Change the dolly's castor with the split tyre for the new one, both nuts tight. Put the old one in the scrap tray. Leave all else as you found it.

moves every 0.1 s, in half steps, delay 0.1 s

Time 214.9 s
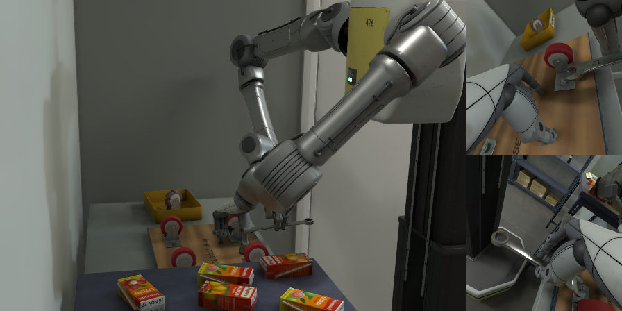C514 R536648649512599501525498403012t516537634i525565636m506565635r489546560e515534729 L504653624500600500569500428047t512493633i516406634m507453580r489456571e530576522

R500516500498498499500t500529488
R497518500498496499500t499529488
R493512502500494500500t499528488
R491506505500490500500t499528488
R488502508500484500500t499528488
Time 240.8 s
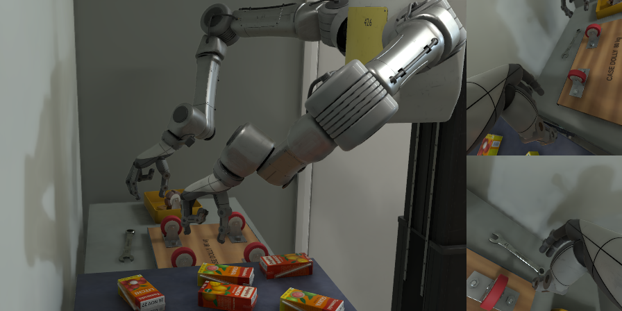C514 R446626647500600500402500479049t513518634i525583635m507584635r489543571e494512710 L489616549500600500589500454045t512491633i516406634m507453580r489456571e547533463

hold
hold
hold
hold
hold
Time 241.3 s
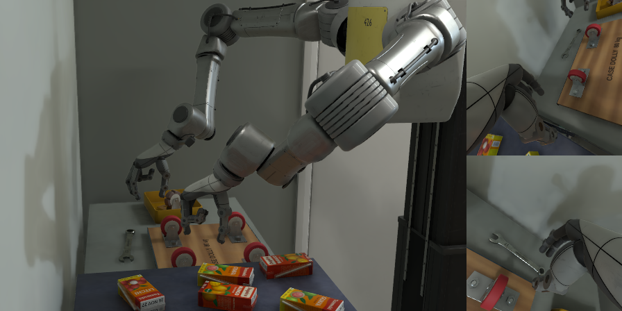C514 R446626647500600500402500479049t513518634i525583635m507584635r489543571e494512710 L489616549500600500589500454045t512491633i516406634m507453580r489456571e547533463

done
